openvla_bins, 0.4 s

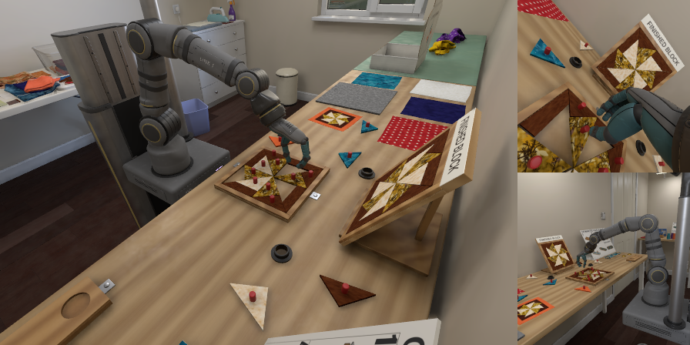R 92 -30 678, 7 81 58, 81 30 -51, 22, tips 13 22 104, 18 56 105, 3 56 105. Base. Camera 462, -5 -79 -60

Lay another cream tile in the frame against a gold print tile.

127 124 124 128 128 128 77 128 128 128 128 128 128 129 128 128 128 128 128
